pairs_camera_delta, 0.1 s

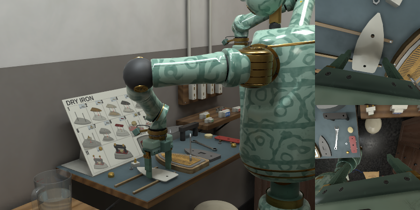R 382 -155 1750, 3 98 20, 50 -19 84, 110. L 5 230 1342, 3 98 20, 65 -18 74, 93. Base. Camera 525, -3 -98 -21

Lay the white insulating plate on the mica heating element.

L: position x=+0 y=+5 z=+0 rotation rx=+0.1 ry=+0.0 rz=+0.0 | base forward=+0 left=+0 turn_left=+0.0
